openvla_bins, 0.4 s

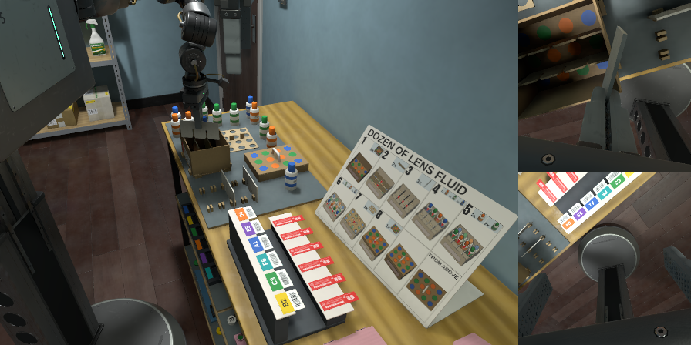R -29 -182 550, -1 82 58, -9 57 -81, 110. L -188 -152 1142, 0 82 58, -15 57 -81, 2. Base. Camera 730, 1 -82 -58

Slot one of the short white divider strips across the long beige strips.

128 128 128 128 128 128 255 118 94 177 127 45 69 1 128 128 128
